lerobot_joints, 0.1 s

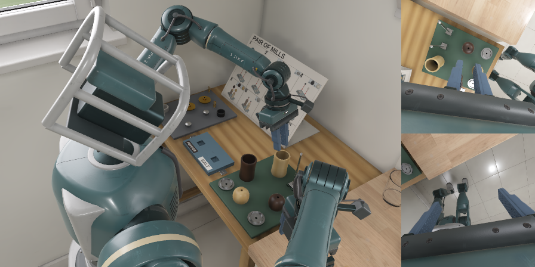R joints -14 130 35 122 -49 82 -133, 333 -250 324, 0 0 -100, 0 -100 0, 110. L joints 129 31 -127 96 -53 60 -19, 493 109 258, 11 -24 -96, -92 -39 0, 22. Torso joints 449. Base. Camera 15 -558 977, 25 71 -66, 95 -32 2
{"right_j1.pos": -14.4, "right_j2.pos": 130.4, "right_j3.pos": 35.3, "right_j4.pos": 122.2, "right_j5.pos": -49.0, "right_j6.pos": 81.6, "right_j7.pos": -133.1, "right_grip.pos": 100, "left_j1.pos": 129.0, "left_j2.pos": 30.7, "left_j3.pos": -126.6, "left_j4.pos": 96.4, "left_j5.pos": -53.0, "left_j6.pos": 59.8, "left_j7.pos": -18.6, "left_grip.pos": 20, "t1.pos": 449.2, "forward.pos": 0.0, "left.pos": 0.0, "turn_left.pos": 0.0}

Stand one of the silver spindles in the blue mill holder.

{"right_j1.pos": -14.4, "right_j2.pos": 130.3, "right_j3.pos": 35.3, "right_j4.pos": 122.2, "right_j5.pos": -49.0, "right_j6.pos": 81.6, "right_j7.pos": -133.1, "right_grip.pos": 100, "left_j1.pos": 126.4, "left_j2.pos": 30.5, "left_j3.pos": -126.9, "left_j4.pos": 96.2, "left_j5.pos": -63.3, "left_j6.pos": 54.3, "left_j7.pos": 9.2, "left_grip.pos": 20, "t1.pos": 449.4, "forward.pos": 0.0, "left.pos": 0.1, "turn_left.pos": 0.0}
